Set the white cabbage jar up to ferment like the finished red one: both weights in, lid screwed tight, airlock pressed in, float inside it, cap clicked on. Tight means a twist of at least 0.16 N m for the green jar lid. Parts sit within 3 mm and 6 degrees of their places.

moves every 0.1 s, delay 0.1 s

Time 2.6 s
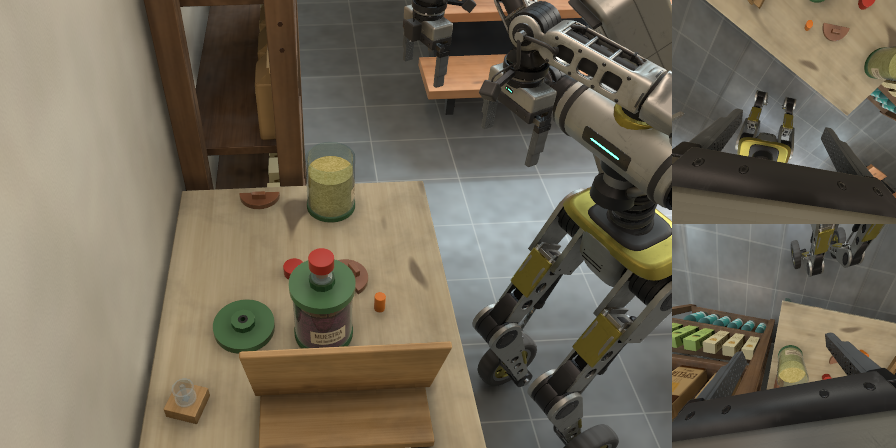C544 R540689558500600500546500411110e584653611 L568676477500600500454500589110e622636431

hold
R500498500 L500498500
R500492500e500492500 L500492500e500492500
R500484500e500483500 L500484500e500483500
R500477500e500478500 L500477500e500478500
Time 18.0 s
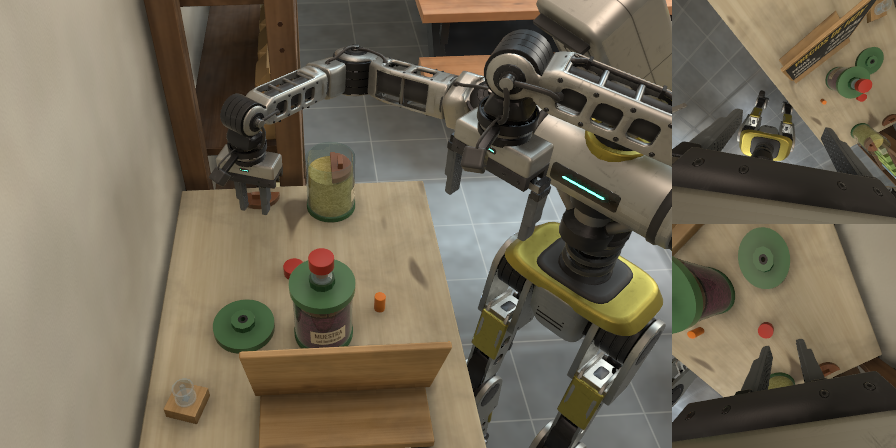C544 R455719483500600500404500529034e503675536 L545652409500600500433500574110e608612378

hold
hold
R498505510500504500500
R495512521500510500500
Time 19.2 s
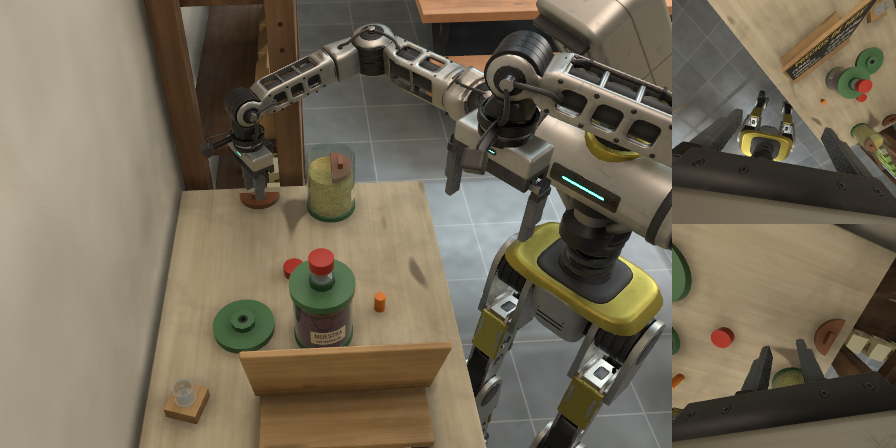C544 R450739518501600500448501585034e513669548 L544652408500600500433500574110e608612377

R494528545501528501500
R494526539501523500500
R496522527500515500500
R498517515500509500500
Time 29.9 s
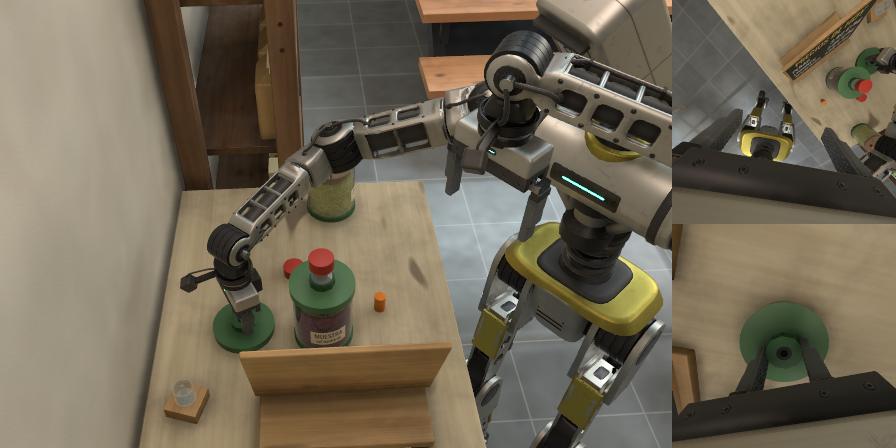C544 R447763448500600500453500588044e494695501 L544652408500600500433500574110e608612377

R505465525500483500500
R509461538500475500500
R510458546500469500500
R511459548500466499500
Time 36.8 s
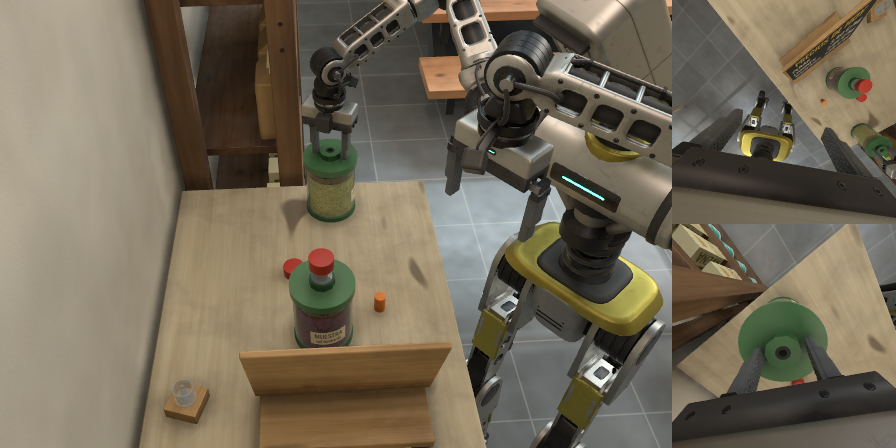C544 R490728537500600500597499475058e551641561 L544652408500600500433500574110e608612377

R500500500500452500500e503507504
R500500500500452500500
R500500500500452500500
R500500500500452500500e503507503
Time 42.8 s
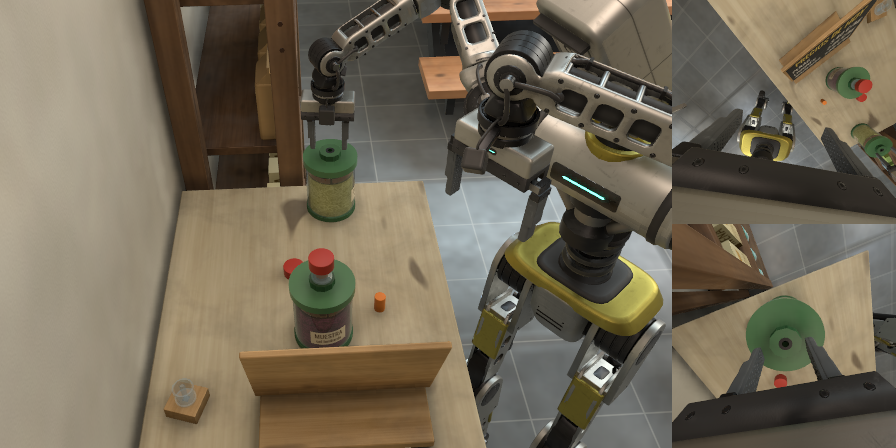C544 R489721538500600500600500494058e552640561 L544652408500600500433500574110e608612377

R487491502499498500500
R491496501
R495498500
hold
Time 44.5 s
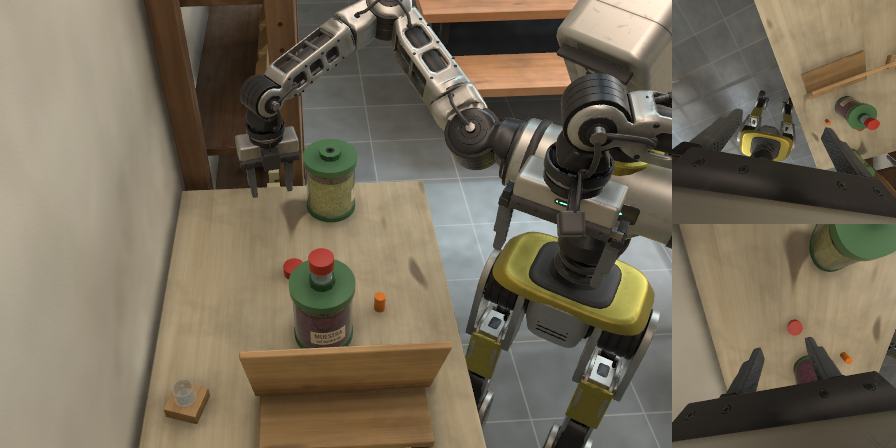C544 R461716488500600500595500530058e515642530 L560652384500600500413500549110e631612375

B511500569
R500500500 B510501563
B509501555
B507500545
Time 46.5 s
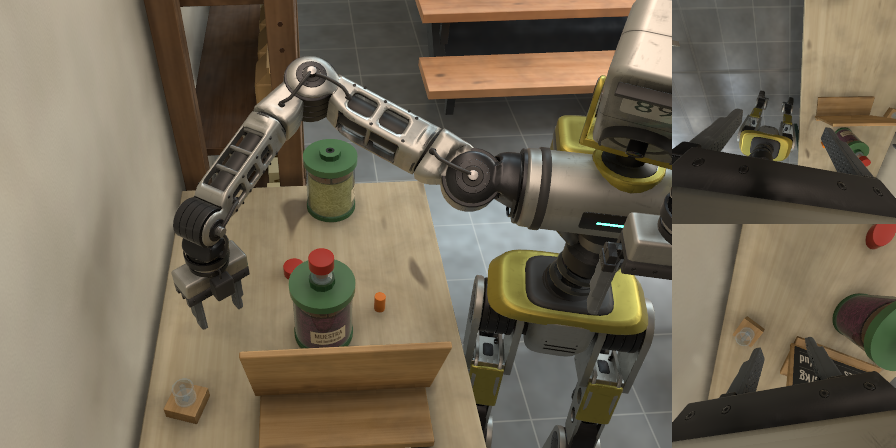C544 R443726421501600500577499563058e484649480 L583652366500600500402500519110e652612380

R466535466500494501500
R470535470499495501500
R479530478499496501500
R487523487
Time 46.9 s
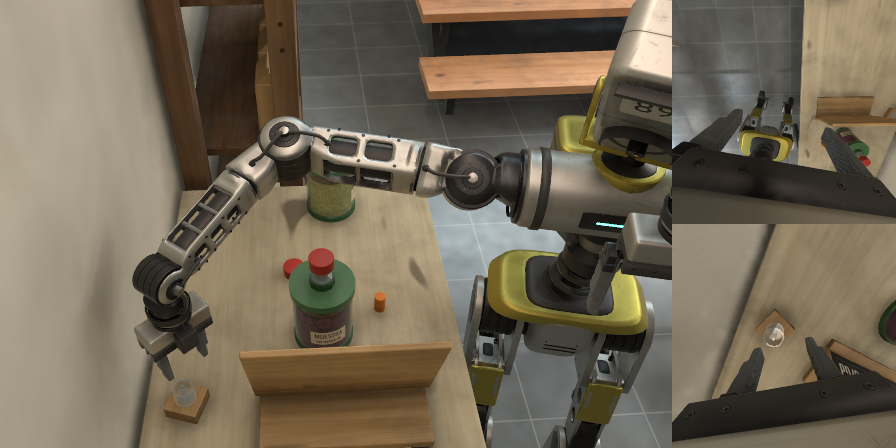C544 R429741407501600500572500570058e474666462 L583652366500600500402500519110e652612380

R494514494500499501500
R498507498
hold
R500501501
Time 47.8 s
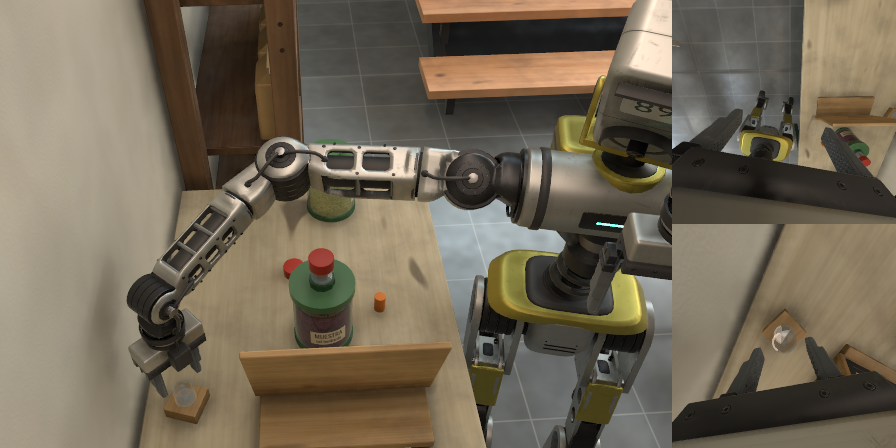C544 R426747404500600500571500571058e473672456 L583652366500600500402500519110e652612380

R501524499
R500521500
R500514501
R500506500
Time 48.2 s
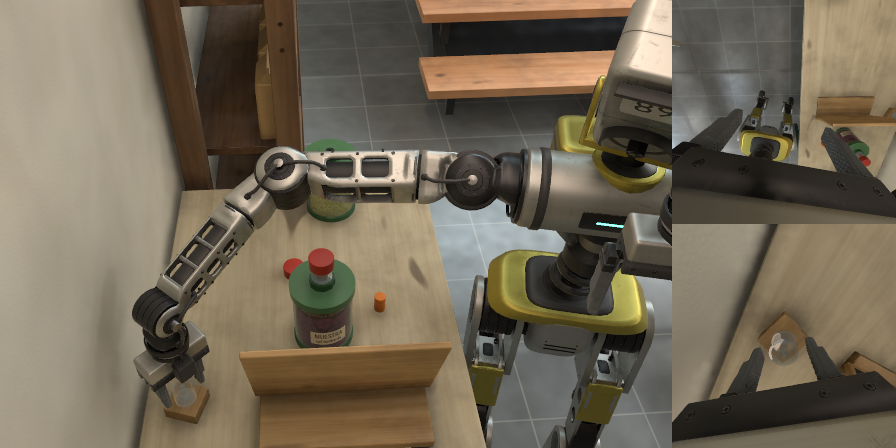C544 R427756404500600500571500571058e473675454 L583652366500600500402500519110e652612380

R500502500
hold
hold
R500500500500500500460
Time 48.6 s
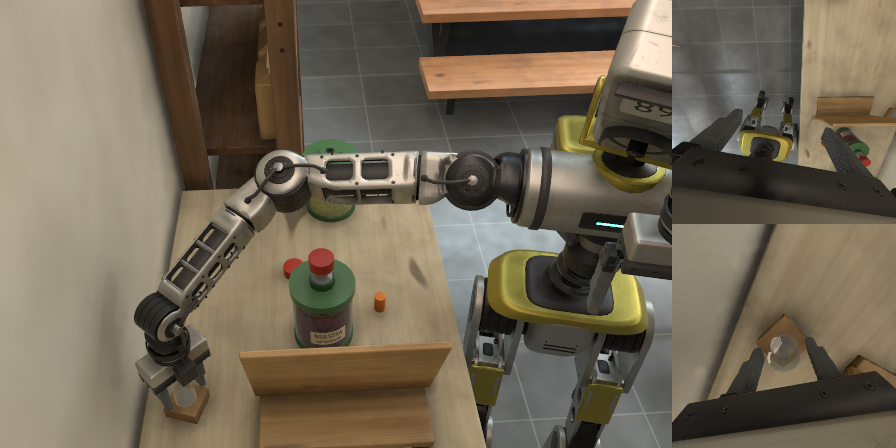C544 R427758405500600500571500571058e473676453 L583652366500600500402500519110e652612380

R500500500500500500460
R500500500500500500460
hold
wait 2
R500488500
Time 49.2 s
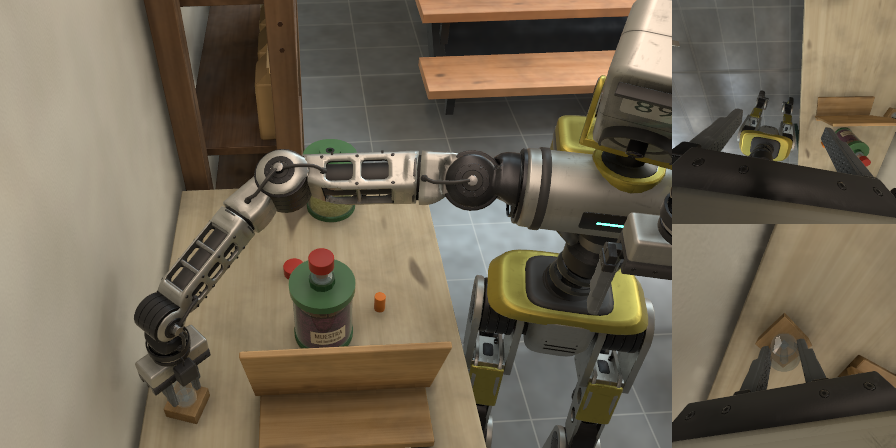C544 R427758405500600500571500571037e473676453 L583652366500600500402500519110e652612380

R502475500
R509462502500498500500
R518454504500495500500
R525449506500492500500
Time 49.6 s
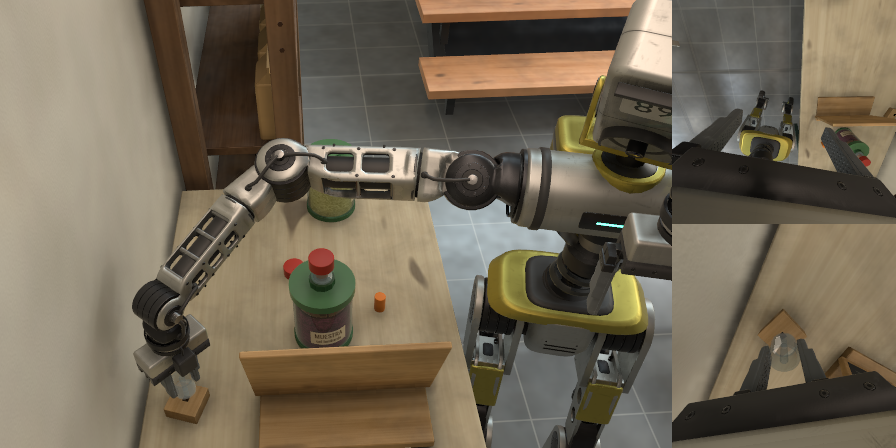C544 R428748405500600500570500572037e473671457 L583652366500600500402500519110e652612380

R529449507500490499500e508475527
R530452508500490499500e510480527
R528457509500491499500
R523467508501493499500
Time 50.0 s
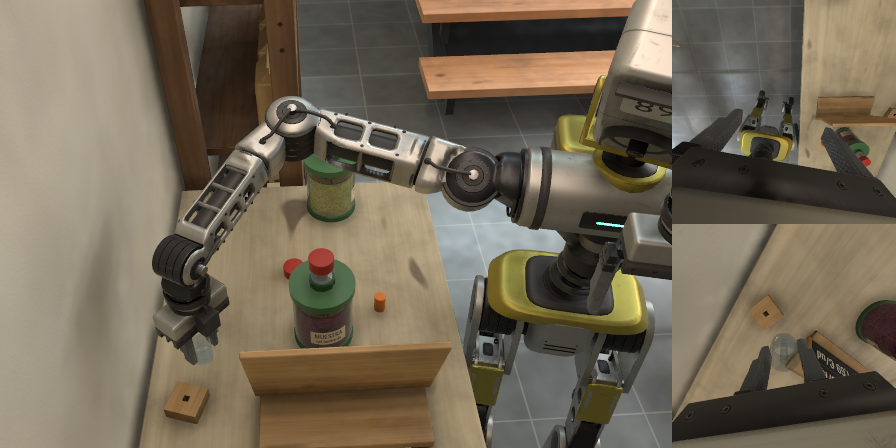C544 R440726408499600499560501580037e477659469 L583652366500600500402500519110e652612379

R517478505500496499500
R510488502500498499500
R504494501
hold
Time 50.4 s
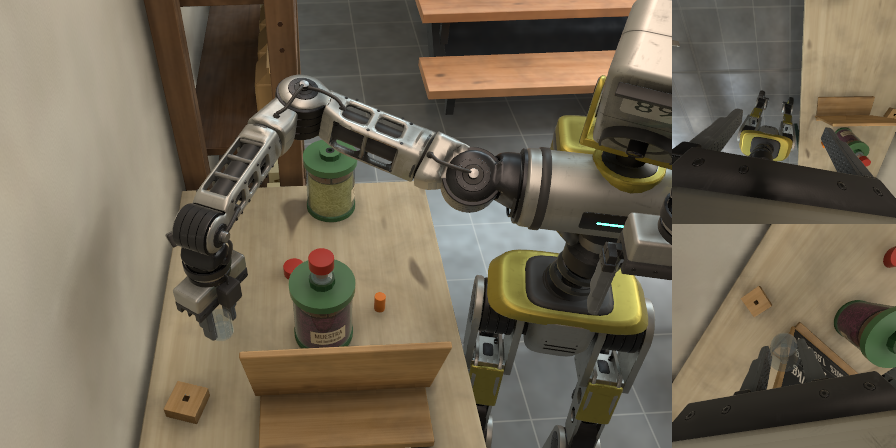C544 R448716410500600500554500584037e480655475 L583652366500600500402500519110e652612380

R500499500
hold
hold
B499500499
B493500493
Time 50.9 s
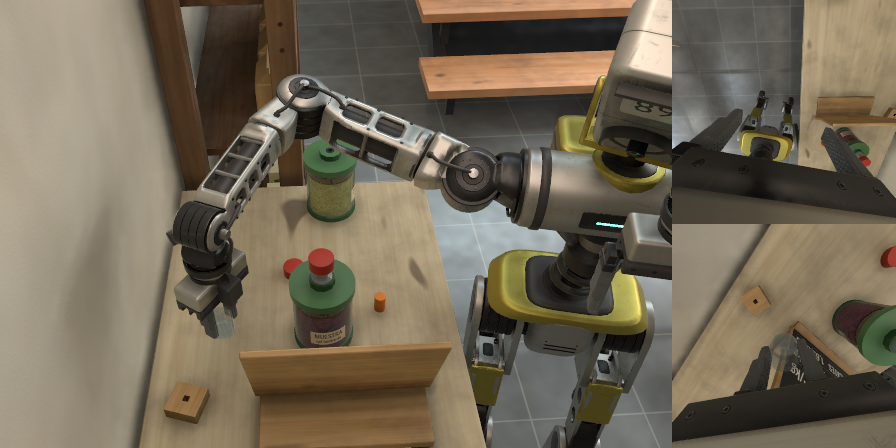C544 R448715410500600500554500584037e480655475 L583652366500600500402500519110e652612380

B481500480
B467501466
R500499504 B455502455
R500499504 L500499504 B446503446
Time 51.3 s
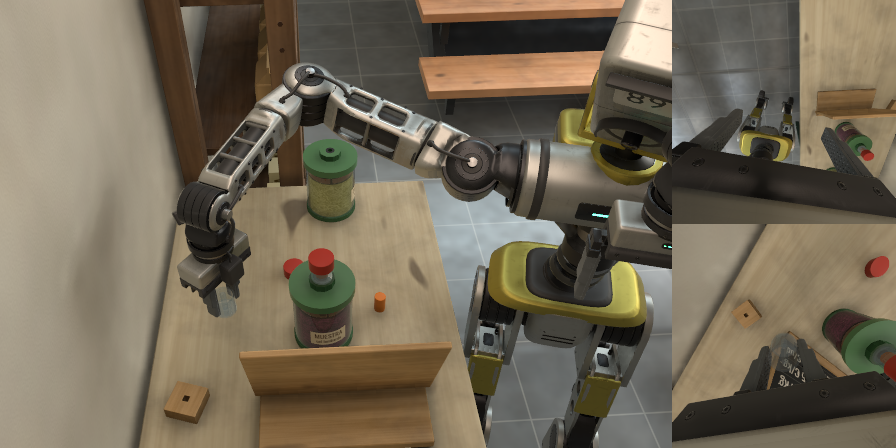C544 R448715426500600501558499581037e483655489 L580652374500600501403500524110e650612384

B441503440
R501500501 L500500501 B439503438
B440503439
B445503444
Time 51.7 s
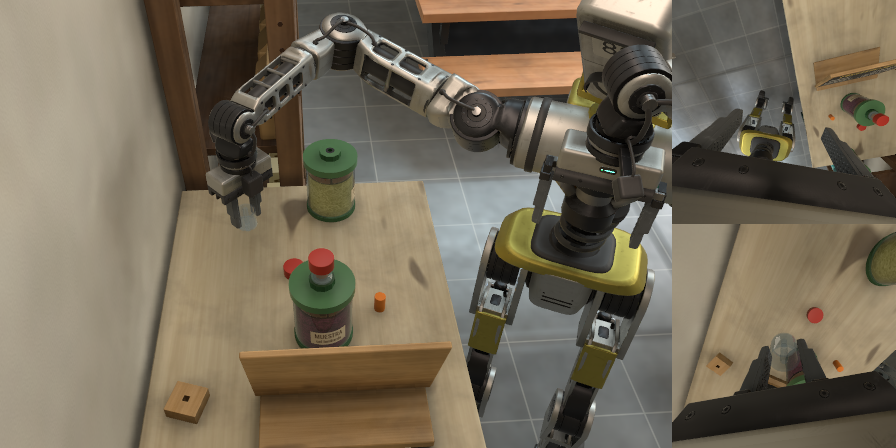C544 R453715479500600500572500570037e499654534 L574652404500600500409500541110e644612402

B454503452
B464502463
R499500497 B477501476
B490500489
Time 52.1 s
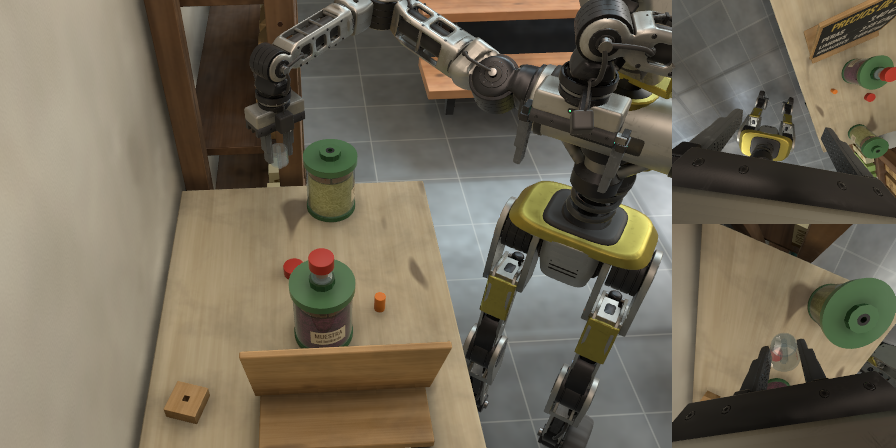C544 R465715522500600499581500558037e519654569 L573652430500600500416500554110e642612416

R499501497 L499501497
hold
R500500499 L500500499
L501499501
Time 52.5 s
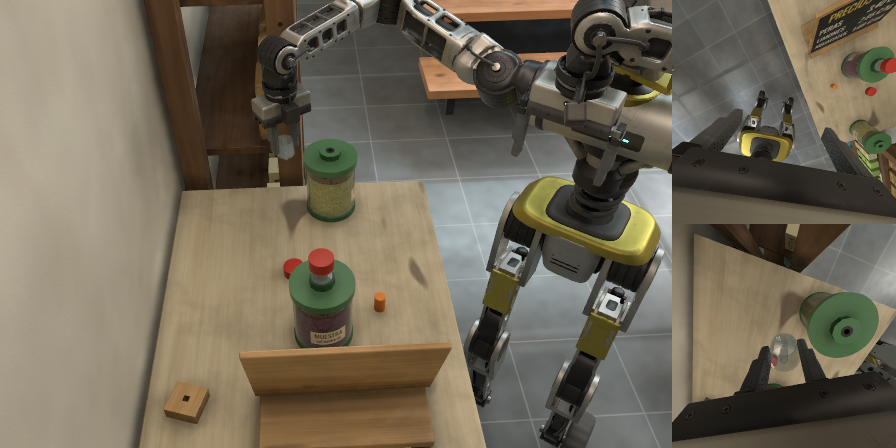C544 R466715526500600500582500557037e521654573 L573652432500600500417500555110e642612418

hold
hold
R510492502500494500500
R522482506500487500500
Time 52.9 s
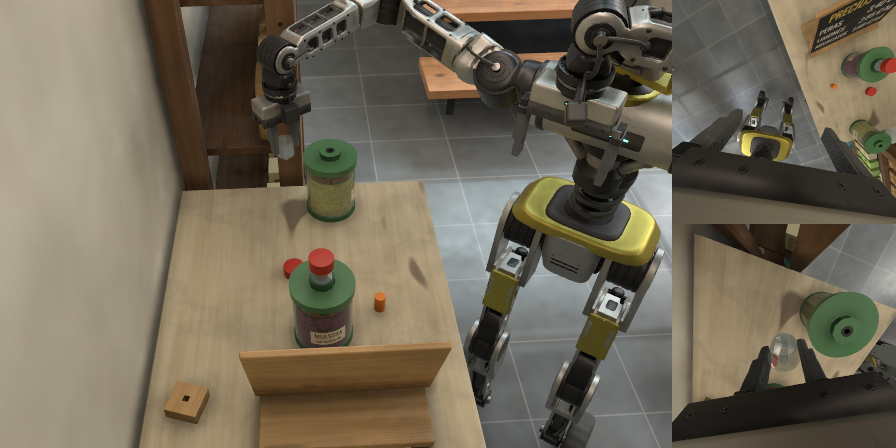C544 R467715526500600500582500557037e521655573 L573652432500600500417500555110e642612418

R536476513500478500500
R545478519500471500500
R543494524500474500500
R535510525500482499500e537497519
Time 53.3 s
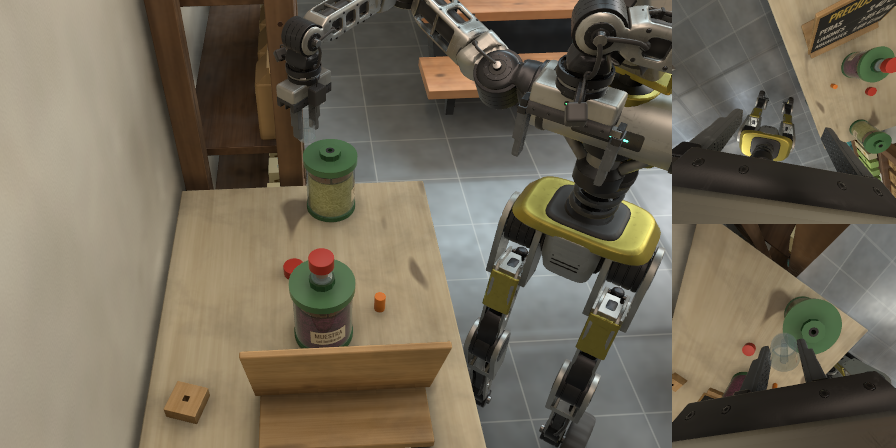C544 R481706531499600500561500579037e533648580 L573652432500600500417500555110e642612418

R520518516500491499500
R507518507
R501513502
R500507500
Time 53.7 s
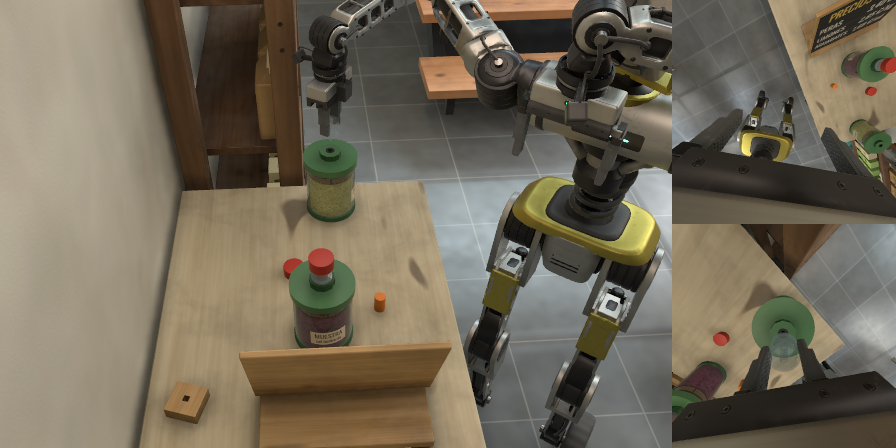C544 R490712538500600500547500588037e544647586 L573652432500600500417500555110e642612418

R500503500
hold
hold
hold
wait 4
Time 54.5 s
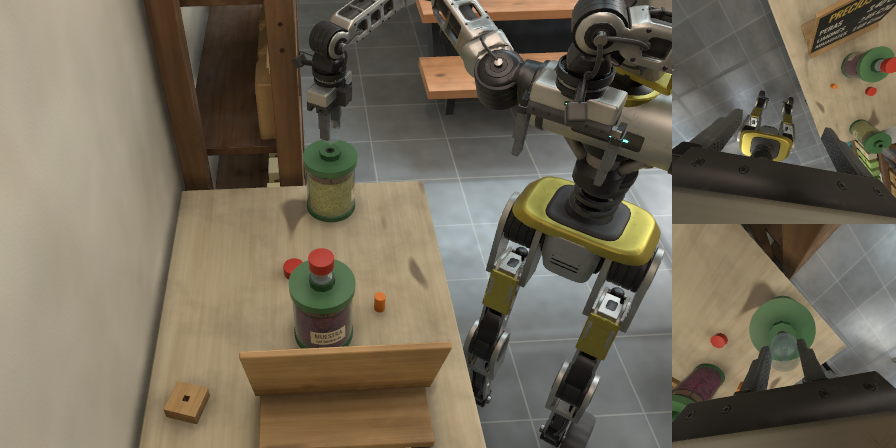C544 R491714538500600500547500588037e543647586 L573652432500600500417500555110e642612418

R499507498
R498515498
R499518499
R500516499
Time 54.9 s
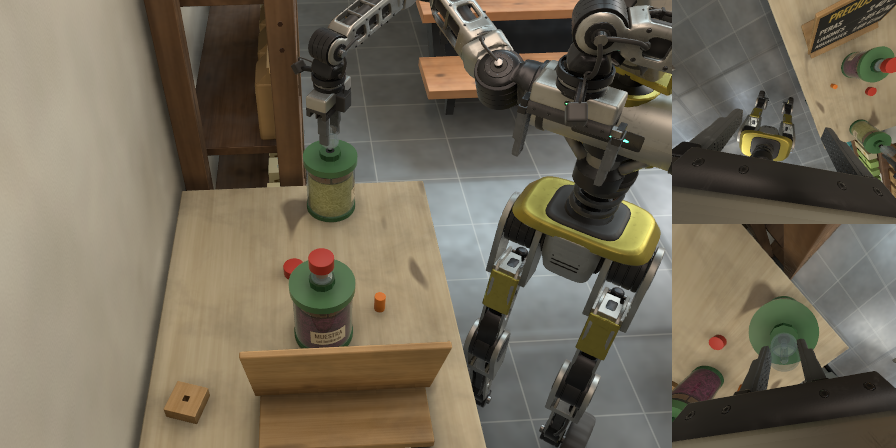C544 R490718538500600500547500588037e542648585 L573652432500600500417500555110e642612418

R500514500
R500513500
R500513500
R500516500
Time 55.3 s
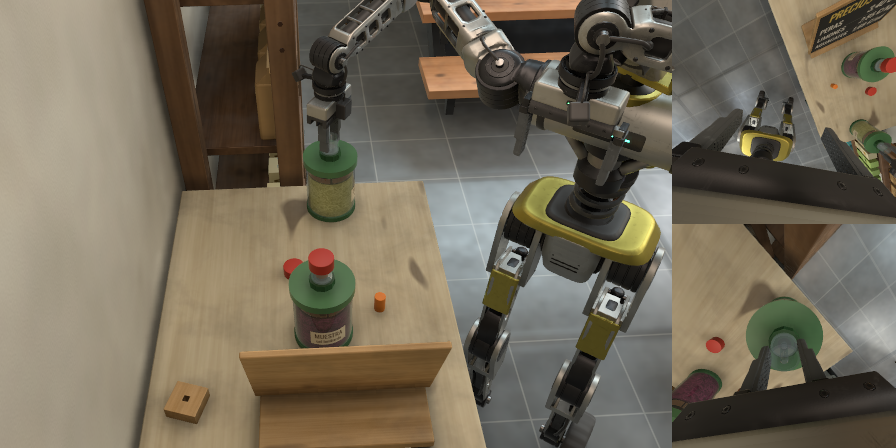C544 R490722538499600500547500588037e541648585 L574652432500600500417500555110e642612418

hold
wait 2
R500511500
R500506500
R500502500e500503501
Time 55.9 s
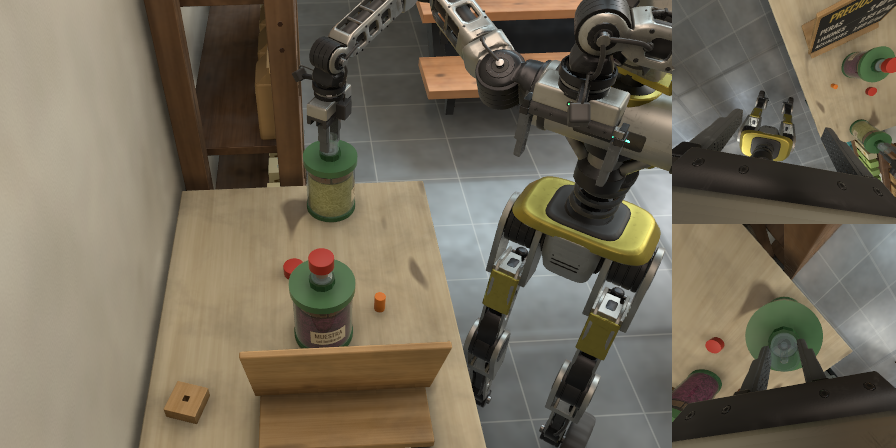C544 R490722538500600500547500588037e541648585 L574652432500600500417500555110e642612418

R500498500
hold
hold
hold
R500500500
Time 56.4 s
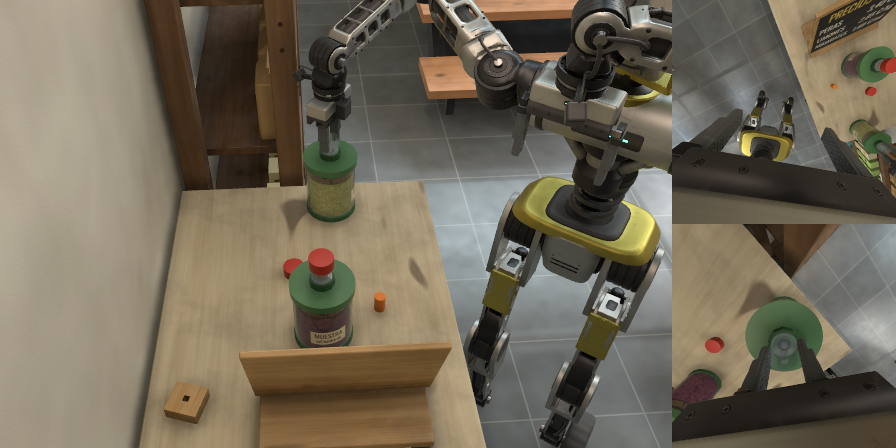C544 R490722538500600500547500588037e541649585 L573652432500600500417500555110e642612418

hold
hold
hold
R500500500500500500516
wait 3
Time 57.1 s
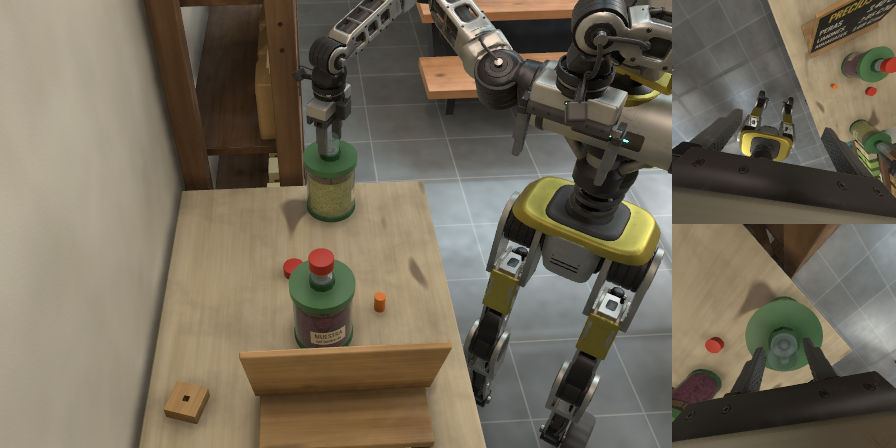C544 R490722538500600500547500588053e541649585 L573652432500600500417500555110e642612418

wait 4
R501500500
hold
hold
hold
R500487500
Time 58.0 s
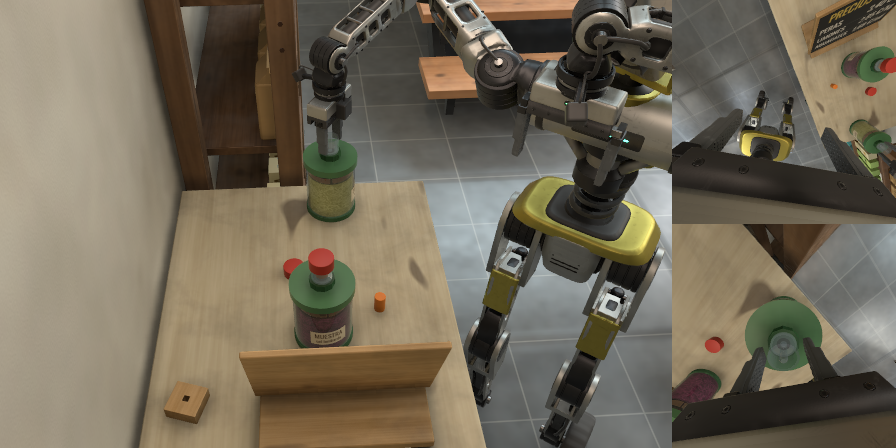C544 R490722538500600500547500588053e541648585 L573652432500600500417500555110e642612418

R501474498
R510474489500500499500
R519481477499500498500
R528494463499500497500e490502496
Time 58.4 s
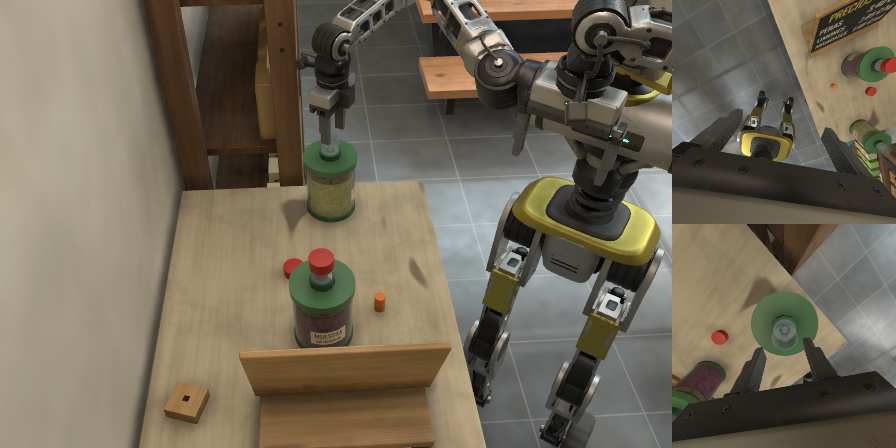C544 R493713534501600500547500588053e543647585 L573652432500600500417500555110e642612418

R534506453498500497492e480508492
R532515448498498497500
R526521446498497497500
R519528445498496496500
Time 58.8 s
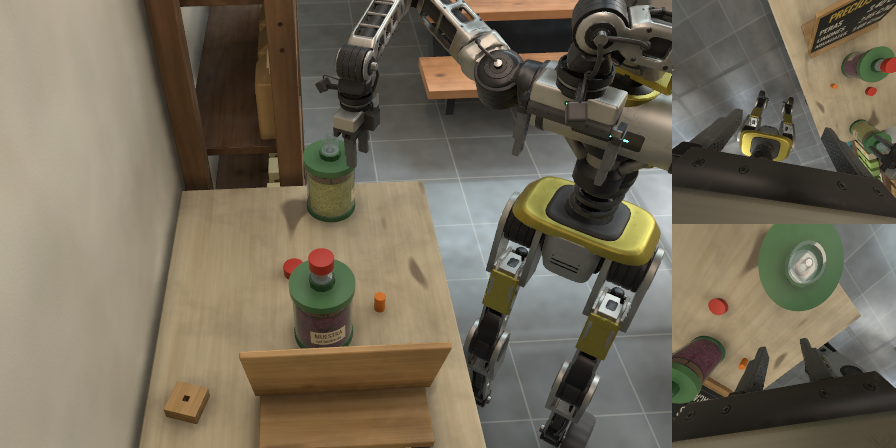C544 R506716514505600498546500589045e535649582 L573652432500600500417500555110e642612418

R512532446498494496500
R507534447498494497500
R506535447498494497500
R506535447499493498500
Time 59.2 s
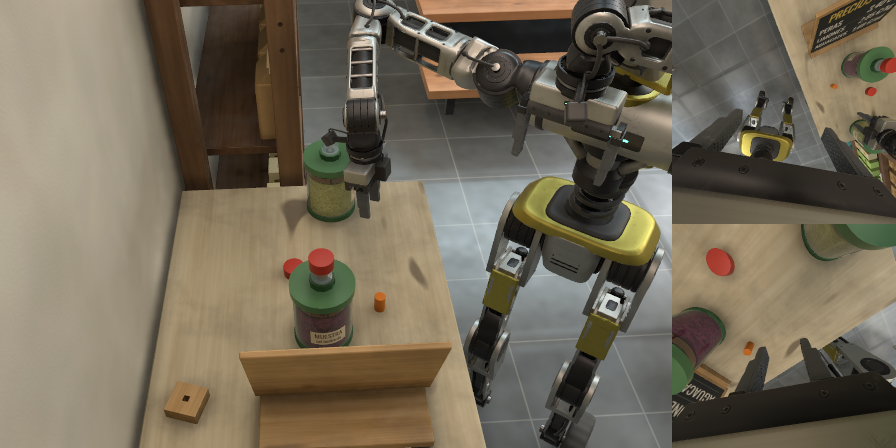C544 R511730490510599496538500592045e513663566 L573652432500600500417500555110e642612418

R507535448499493500500
R508534451499494501500
R507532455500495500500
R505528467500497500500e496525465
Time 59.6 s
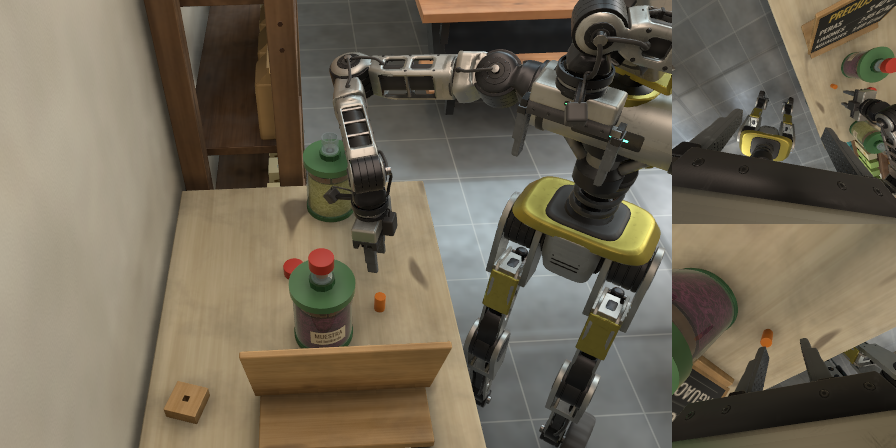C544 R514745468512599497529500596045e503684545 L573652432500600500417500555110e642612418

R503521479499498501500
R502513491
R501507498
R500503500500500500500
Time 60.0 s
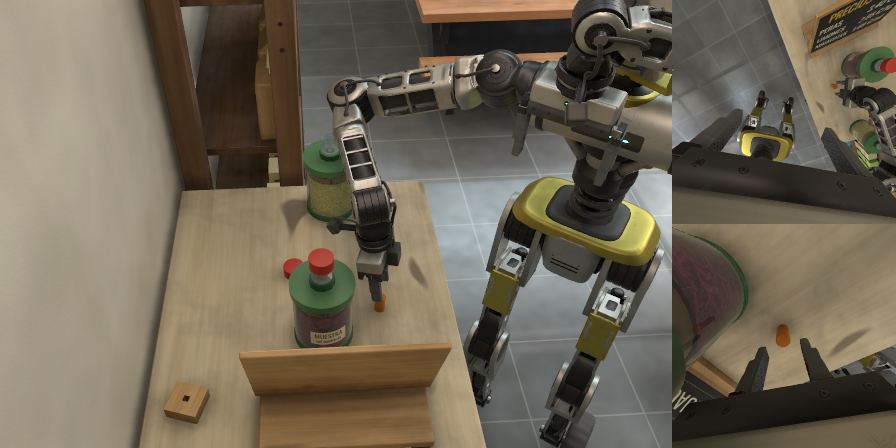C544 R516753460511599497527500596045e502692534 L573652432500600500417500555110e642612418

hold
hold
hold
R500508500
R500516499
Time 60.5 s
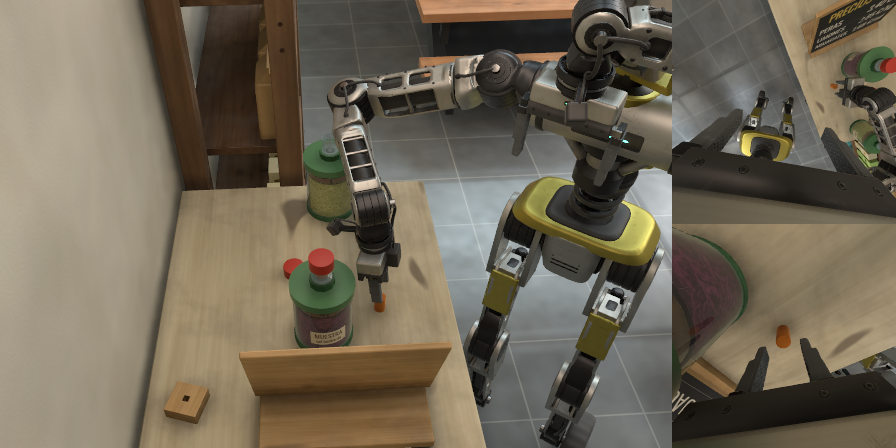C544 R516754460512599497527500596045e502692534 L573652432500600500417500555110e642612418

R500515499
R500508499
hold
hold
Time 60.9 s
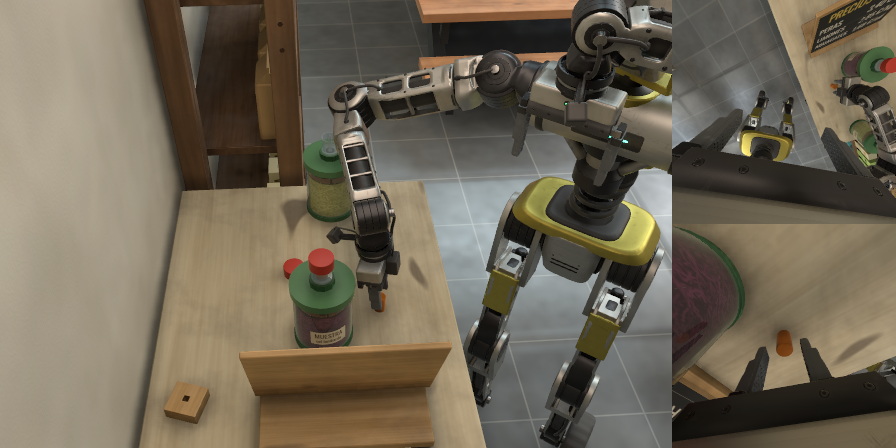C544 R516759460512599497527500596045e502694533 L573652432500600500417500555110e642612418

R499500500500500500474
hold
hold
hold
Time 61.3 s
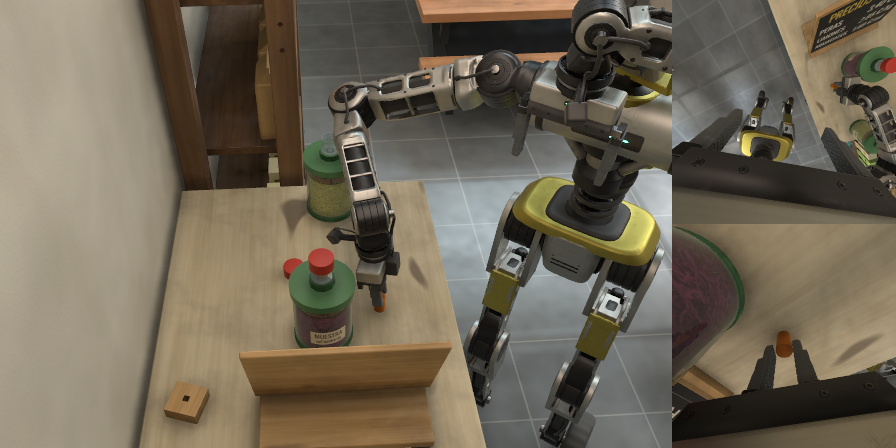C544 R516759460512599497527500596022e502694533 L573652432500600500417500555110e642612418

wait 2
R500489504
R500477511
R499469523
R498464535
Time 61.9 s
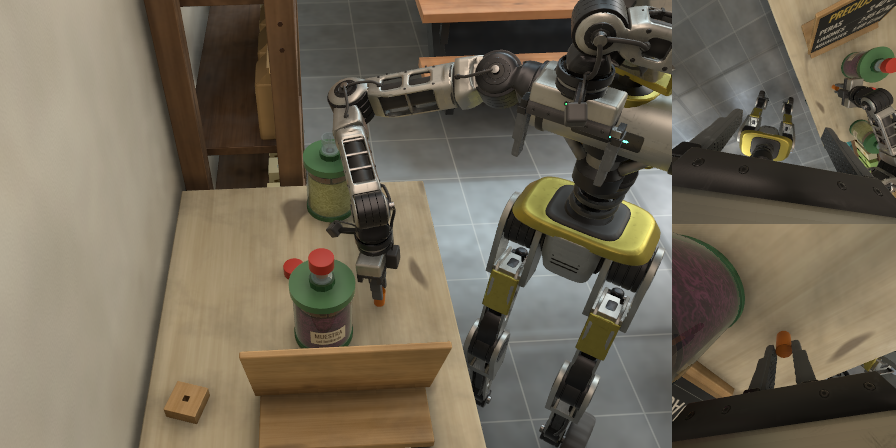C544 R515754462511599497527500596022e502692535 L573652432500600500417500555110e642612418

R496461542
R495461545500499499500
R494460544
R492459543501499500500
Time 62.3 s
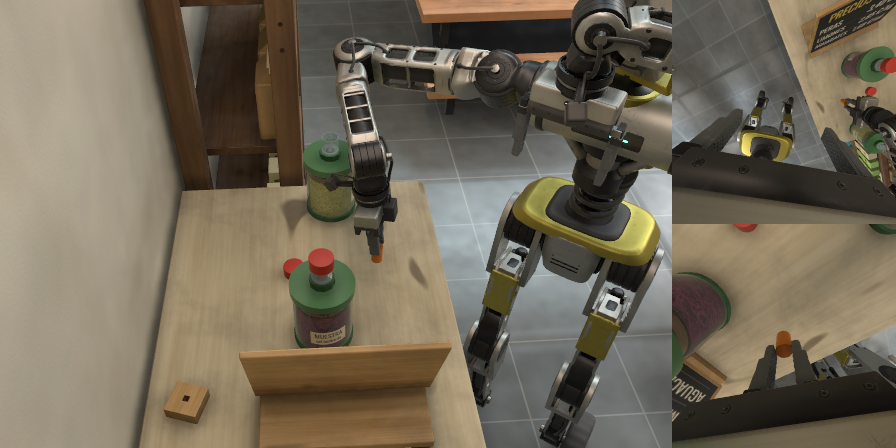C544 R514738479511599496527501596022e505676553 L573652432500600500417500555110e642612418

R489459542501499500500
R486459541
R484459541500499499500e533475531
R481460541
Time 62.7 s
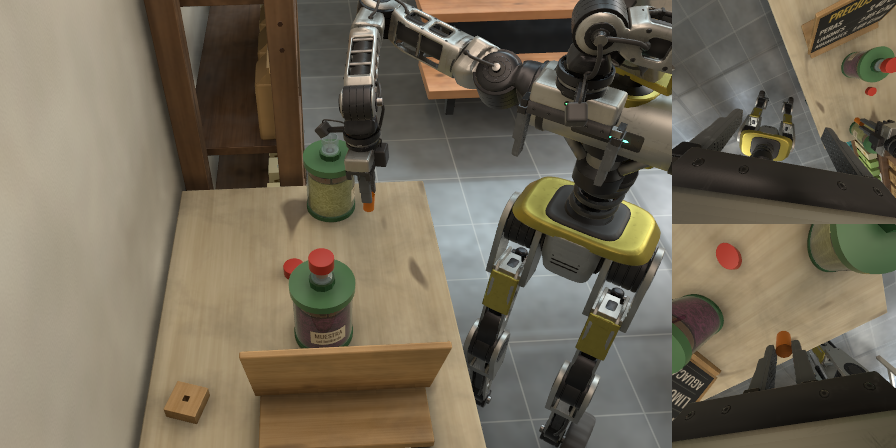C544 R509720498511599497525500597022e517659570 L573652432500600500417500555110e642612418

R479465543501499500500
R477469545501499500500
R475475547500499500500
R475482548500499500500
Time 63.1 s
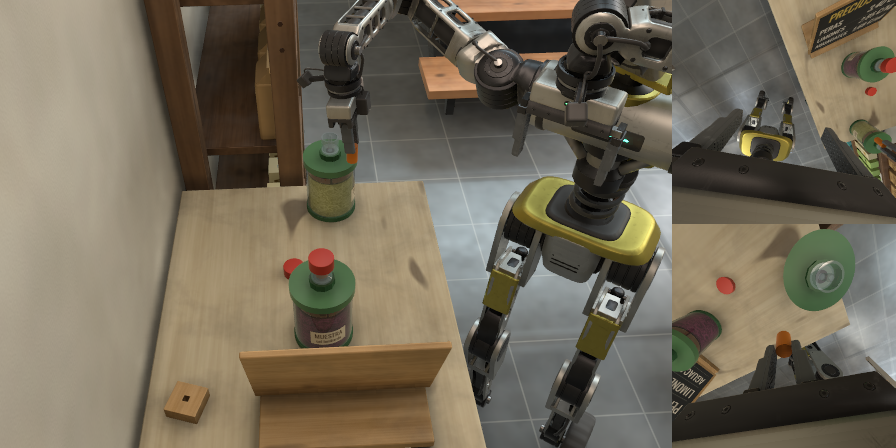C544 R500704517512599497524500597022e531651580 L573652432500600500417500555110e642612418

R479491543e516499509
R483499534
R489507520
R496511509
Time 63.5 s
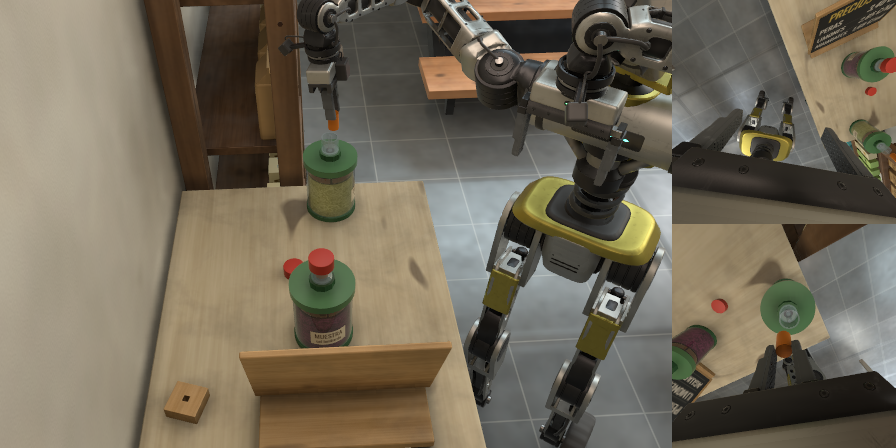C544 R491699535512599496523501597022e539650584 L573652432500600500417500555110e642612418

R499510502
R500506500
R500503499
hold
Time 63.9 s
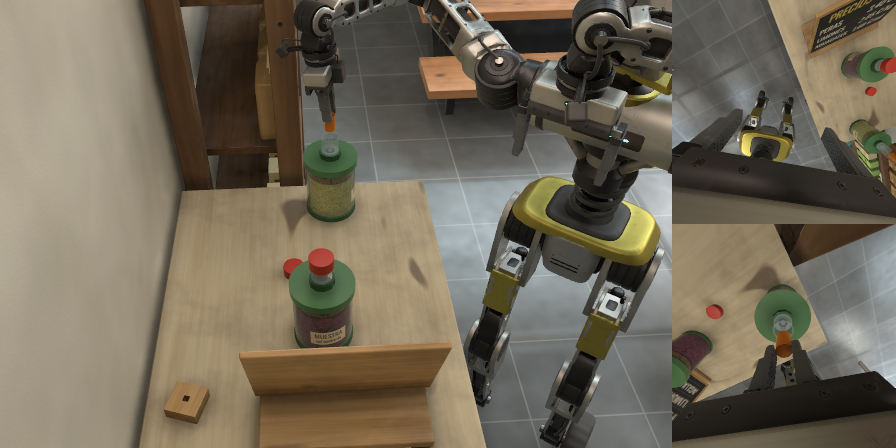C544 R490703537512599497523500597022e539650585 L573652432500600500417500555110e642612418

hold
hold
R499508501
R499515501
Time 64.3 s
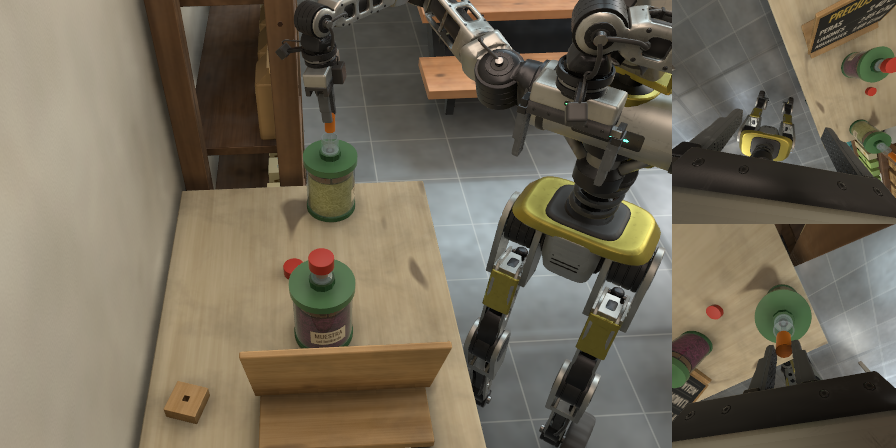C544 R490704537512599497523500597022e539650585 L573652432500600500417500555110e642612418

R499518500
R500519500
R500517500
R500514500
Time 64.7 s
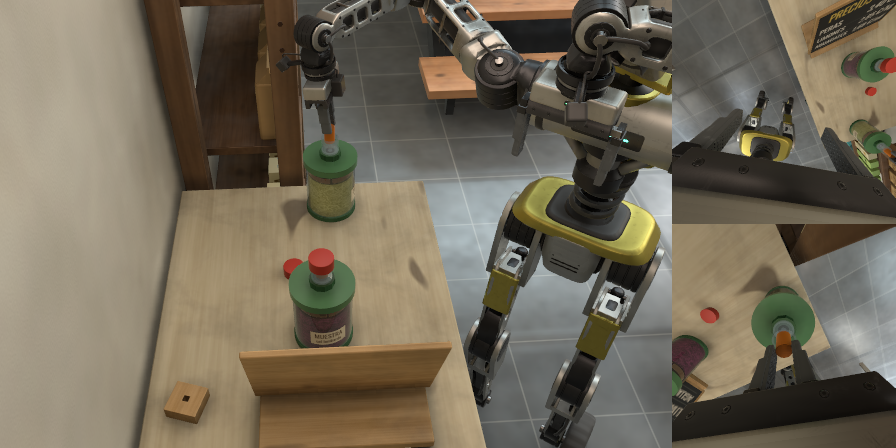C544 R490712537512599497523500597022e539651585 L573652432500600500417500555110e642612418

R500509500
R500505500
hold
hold
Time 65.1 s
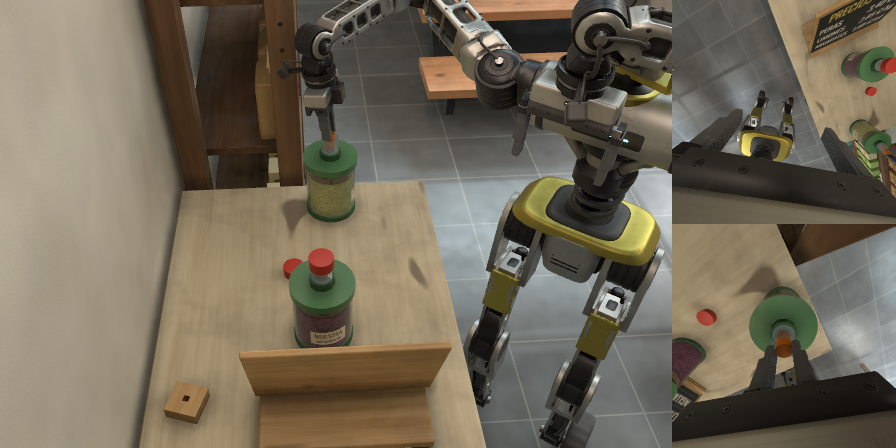C544 R490715537512599497523500597022e539651585 L573652432500600500417500555110e642612418

hold
R500500500500500500510
hold
hold
hold
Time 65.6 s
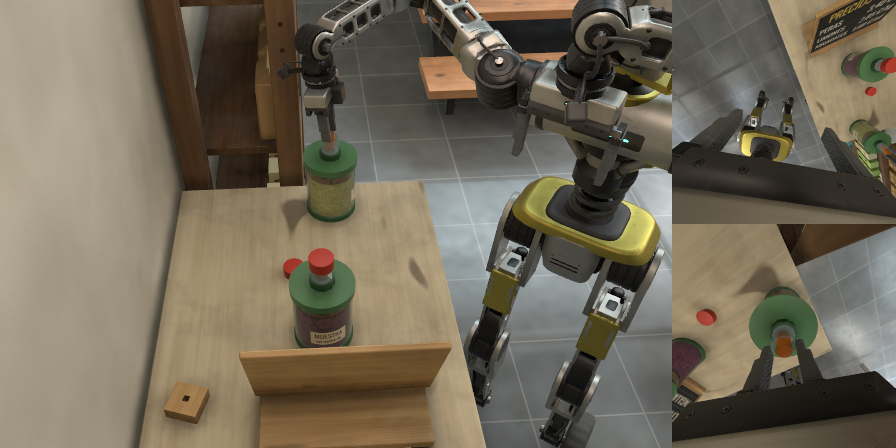C544 R490715537512599497523500597032e539651585 L573652432500600500417500555110e642612418

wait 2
R499489497e499503500
R496478491501500501500
R490477475501500502500
R484484459501500503536
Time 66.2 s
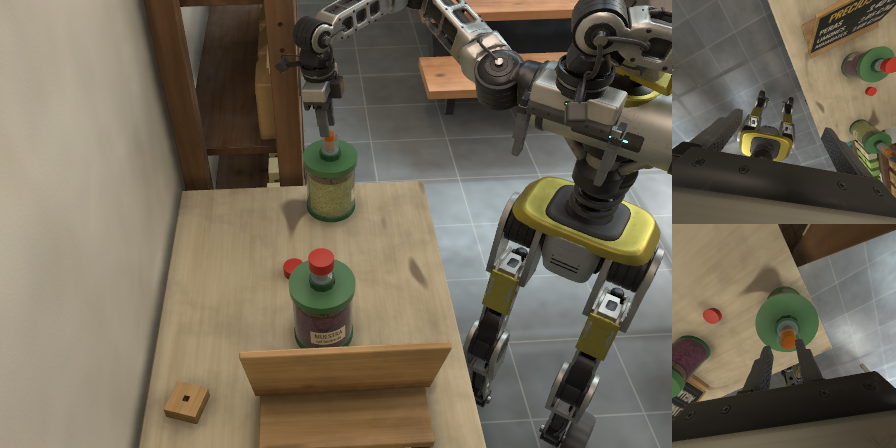C544 R489709535511599498523500597032e538652584 L573652432500600500417500555110e642612418

R480499450501501503500
R478515449501501503500
R481530453500500504500
R484541459500500504500
